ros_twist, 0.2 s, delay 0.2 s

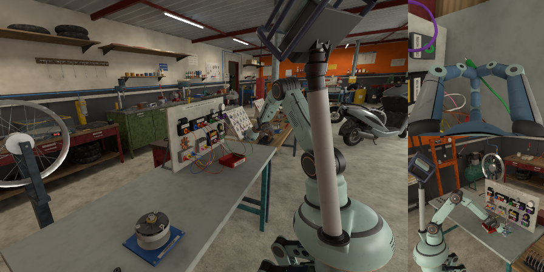R 521 -391 885, 65 -30 -69, -66 22 -72, 1, tips 0 -7 131, 9 4 133, -9 3 133. Base. Camera -142 843 1333, 64 -72 -28, -76 -65 -5

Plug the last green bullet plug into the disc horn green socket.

twist: {linear: {x: 0.116, y: -0.016, z: -0.005}, angular: {x: -0.19, y: -0.04, z: 0.63}}
gripper: {position: 0.000}
thumb: {thumb_x: 0.000, thumb_y: 0.005, thumb_z: 0.000}
index: {index_x: -0.005, index_y: 0.000, index_z: -0.005}
middle: {middle_x: 0.000, middle_y: 0.000, middle_z: 0.000}
cmd_vel: {linear: {x: 0.000, y: 0.000}, angular: {z: 0.00}}
